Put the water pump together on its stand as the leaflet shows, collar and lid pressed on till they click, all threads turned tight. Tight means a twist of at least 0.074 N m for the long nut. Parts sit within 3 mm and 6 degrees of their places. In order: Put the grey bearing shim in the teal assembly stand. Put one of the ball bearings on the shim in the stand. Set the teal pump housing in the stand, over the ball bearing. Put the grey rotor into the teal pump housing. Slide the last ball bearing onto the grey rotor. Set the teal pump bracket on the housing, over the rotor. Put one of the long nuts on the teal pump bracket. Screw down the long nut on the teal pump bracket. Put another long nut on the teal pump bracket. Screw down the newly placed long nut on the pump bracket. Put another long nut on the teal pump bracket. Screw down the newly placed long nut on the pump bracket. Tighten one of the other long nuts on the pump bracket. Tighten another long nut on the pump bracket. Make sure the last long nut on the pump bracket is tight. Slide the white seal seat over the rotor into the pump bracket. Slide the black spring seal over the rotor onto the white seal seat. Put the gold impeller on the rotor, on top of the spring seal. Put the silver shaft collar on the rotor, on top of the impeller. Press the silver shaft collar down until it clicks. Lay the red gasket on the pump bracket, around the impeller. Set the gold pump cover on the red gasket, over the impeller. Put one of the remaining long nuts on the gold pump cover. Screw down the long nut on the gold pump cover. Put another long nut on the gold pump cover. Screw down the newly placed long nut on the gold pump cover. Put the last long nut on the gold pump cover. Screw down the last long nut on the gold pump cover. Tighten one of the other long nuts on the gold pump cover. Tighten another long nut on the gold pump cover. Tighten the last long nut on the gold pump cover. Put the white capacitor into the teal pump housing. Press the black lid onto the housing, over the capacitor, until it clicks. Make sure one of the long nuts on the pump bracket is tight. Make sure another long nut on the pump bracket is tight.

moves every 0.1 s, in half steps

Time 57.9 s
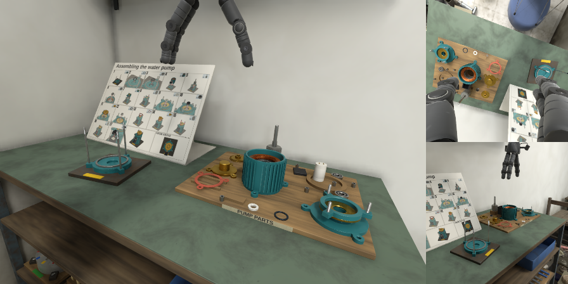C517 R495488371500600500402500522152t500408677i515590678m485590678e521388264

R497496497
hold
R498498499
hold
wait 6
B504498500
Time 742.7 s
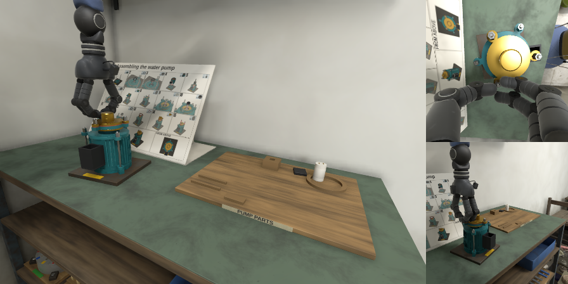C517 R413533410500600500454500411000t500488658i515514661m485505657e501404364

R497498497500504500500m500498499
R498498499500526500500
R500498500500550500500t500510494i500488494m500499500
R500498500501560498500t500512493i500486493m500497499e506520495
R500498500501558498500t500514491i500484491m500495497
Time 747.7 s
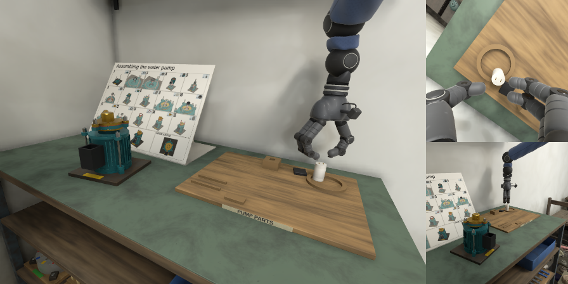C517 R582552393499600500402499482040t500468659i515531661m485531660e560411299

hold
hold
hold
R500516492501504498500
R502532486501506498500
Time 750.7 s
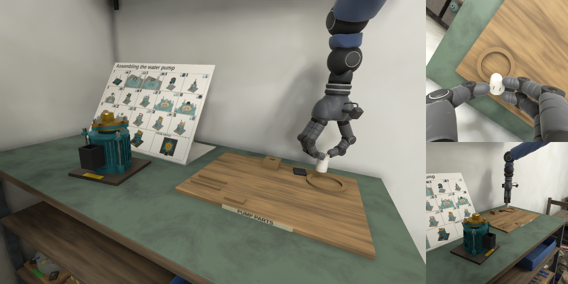C517 R583551391500600501401500485020t500476658i515518661m485518660e561411296

hold
hold
R469488485
R436478471500502500500e512488474
R407470456e516480459
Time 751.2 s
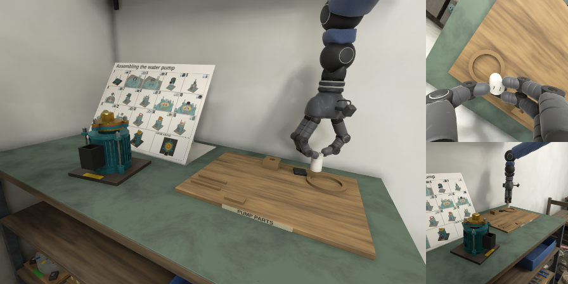C517 R574548387501600501401501486019t500476658i515518661m485518660e563410292

R386468449499502502500t500503499i500495497
R379472445
R375474449499502502500m500497498
R374476454499502504500
R371478456499502504500t500504499i500494497e503498488
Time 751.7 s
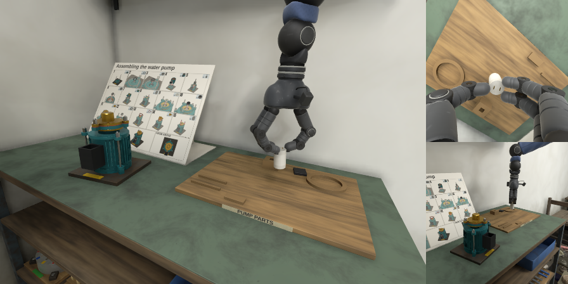C517 R541542374500600501401500488019t500476658i515518660m485518660e567407280

R370478459499502504500e500496500
R368476465499504502500e495500515
R367478471e491502529
R366478475499502504500e489500538
R365478483
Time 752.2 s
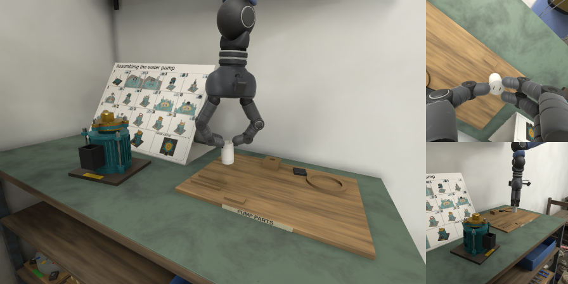C517 R506537365499600502400499490019t500476658i515518660m485518660e565405285

R365480489499502504500
R363480497
R363482503498502501500e460500594
R364482510499502502500e452500598
R364482516499502502500e448504599
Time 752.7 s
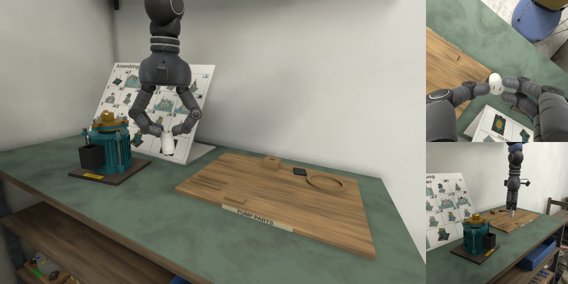C517 R470532367498600501400498492019t500476658i515518660m485518660e556406308

R368484517499502502500e439508601
R368482523499502502500e433506601
R369484528499502502500e424506601
R368488532499502502500e416506600
R372494531501502502500e413512591
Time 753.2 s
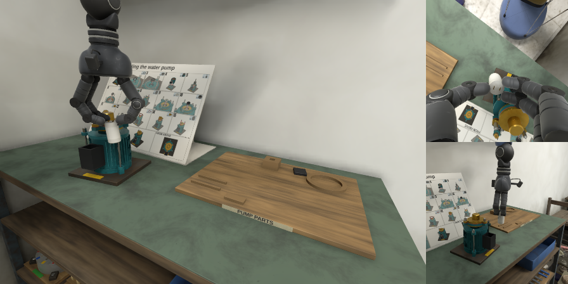C517 R434529375497600501400497495019t500476658i515518660m485518660e534407338

R383502530e414520579
R414512524502502501500e435520556
R444522513t500503500
R474516503t500504499i500494496
hold
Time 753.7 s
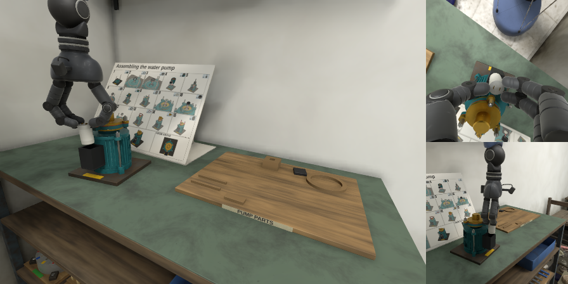C517 R418533379497600502400497496019t500476659i515518660m485518660e518412353

Rt500503499i500495497
R498498499
R496498501499500502500m500498499
R496504505499500504500
R497510510500500506500
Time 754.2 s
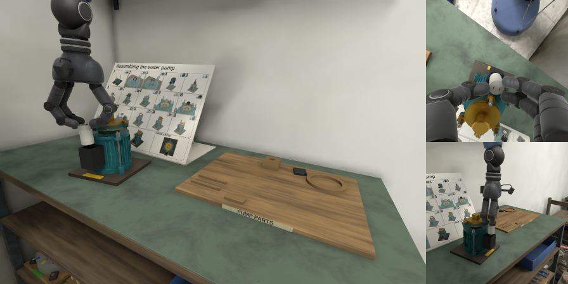C517 R418534380495600501400495496019t500476659i515518660m485518660e518413352

hold
R498500501
hold
hold
hold
R499498498
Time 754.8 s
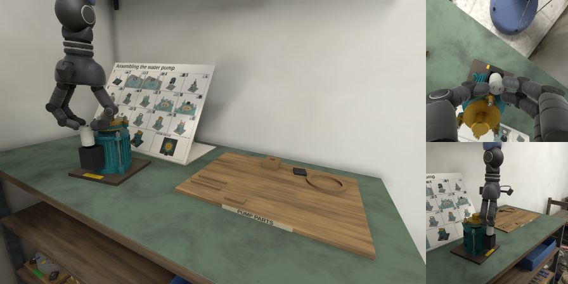C517 R417535381494600502400494496019t500476659i515518660m485518660e520414351

R499498496
hold
hold
hold
R499498502
R501500504
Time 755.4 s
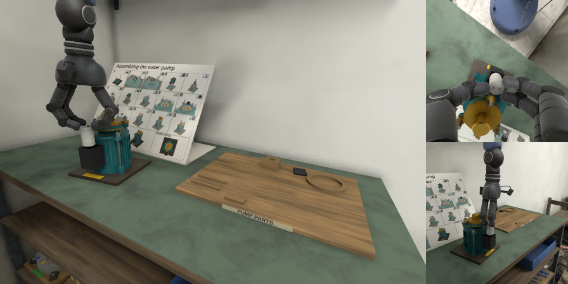C517 R418535381494600502400494496019t500476659i515518660m485518660e520414351

R499502502
R498502499
R498502499
R498504499
R499506498
